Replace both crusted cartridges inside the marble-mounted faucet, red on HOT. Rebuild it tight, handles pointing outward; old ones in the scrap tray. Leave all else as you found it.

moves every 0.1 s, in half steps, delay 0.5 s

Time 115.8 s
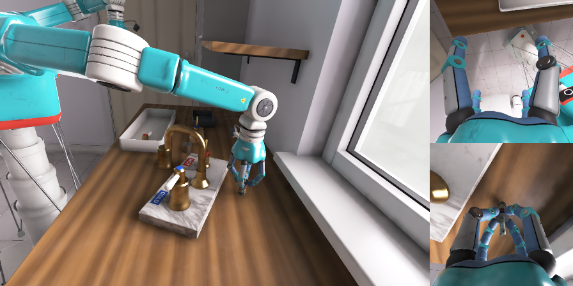C526 R528580368500600500593500462018t500487623i516500623m500518623r484500623e460507350 L395517506500600500567501425126t500573623i573500623m500427623r427500623e334476542

R499478498
R500490500
hold
hold
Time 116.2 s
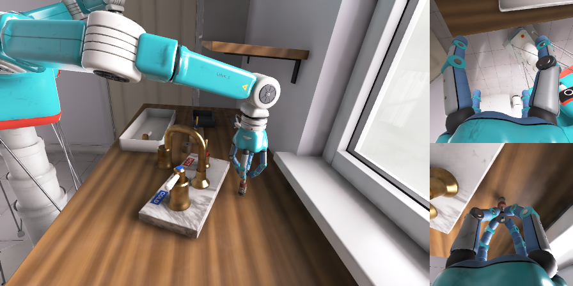C526 R528571368500600500593500462017t500487623i516500623m500518623r485500623e459503349 L394517506500600500567501425126t500573623i573500623m500427623r427500623e334476542

R494480502500496500500
R486464508500492500500
R471458521500482500500
R455462533500474500500
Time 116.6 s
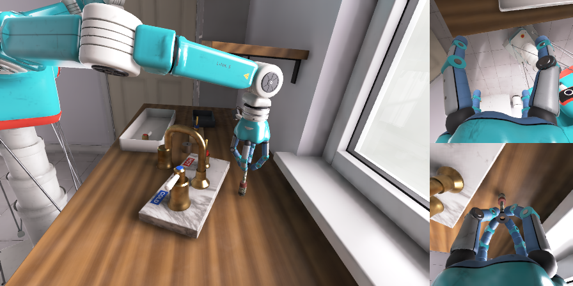C526 R528567369500600500593500462017t500487623i516500623m500518623r485500623e459502349 L394517506500600500567501425126t500573623i573500623m500427623r427500623e334476542

R447468539500468500500
R444474542500466500500
R445476543500466500500
R445476543500466500500t500508496i493501497m501489495
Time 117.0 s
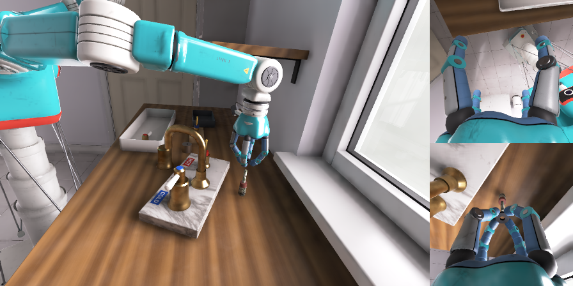C526 R527564370500600500594500465017t500487623i516500623m500518623r485500623e458500347 L395517506500600500567501425126t500573623i573500623m500427623r427500623e334476542

R444480545501466502500
R445490541501466502500
R456510532500472500500
R469530522500480500500
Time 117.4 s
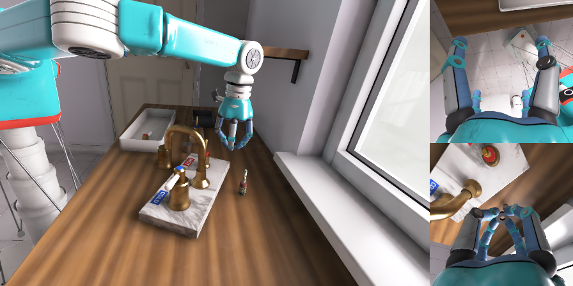C526 R516557378500600500599500488017t500487623i516500623m500518623r485500623e454494341 L394517506500600500567501425126t500573623i573500623m500427623r427500623e334476542

R483534511
R495526504
R497518500
R499514498500500500500
